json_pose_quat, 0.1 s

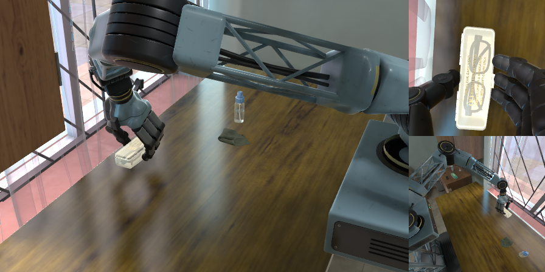R 760 -149 55, 1 -35 -94, -100 -4 0, 49, tips 0 -36 176, 30 31 177, 0 36 178, -30 35 178. Camera 70 902 752, 37 -80 -48, -91 -42 0
{"arm": {"position": [0.760, -0.149, 0.055], "rotation": [0.126, 0.709, -0.682, 0.128], "gripper": 0.049, "thumb": [0.000, -0.036, 0.176], "index": [0.030, 0.031, 0.177], "middle": [0.000, 0.036, 0.178], "ring": [-0.030, 0.035, 0.178]}}

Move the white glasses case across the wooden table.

{"arm": {"position": [0.760, -0.150, 0.039], "rotation": [0.122, 0.710, -0.681, 0.130], "gripper": 0.034, "thumb": [0.000, -0.022, 0.173], "index": [0.030, 0.027, 0.176], "middle": [0.000, 0.026, 0.176], "ring": [-0.030, 0.025, 0.176]}}
